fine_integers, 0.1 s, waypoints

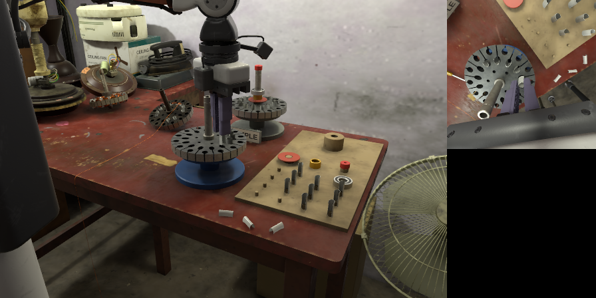R 613 -125 117, 1 -1 -100, -62 -79 0, 10. Base. Camera 9 -319 354, 87 28 -41, 30 -95 -1
61313,-12537,11689,29624,-10279,132,1036,0,0,0

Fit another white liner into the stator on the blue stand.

61313,-12538,11489,29625,-10305,138,915,40,-69,1
